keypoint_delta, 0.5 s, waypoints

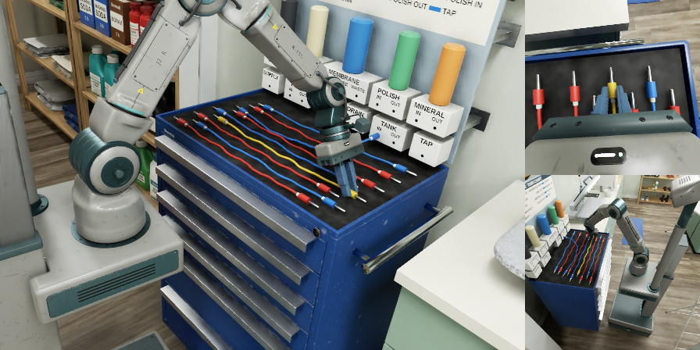R 248 573 922, 33 87 -37, -74 0 -67, 14. Base. Camera 588, 4 51 86, 100 -8 0

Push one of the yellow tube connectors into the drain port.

R501480501493500495516500513 B500500500
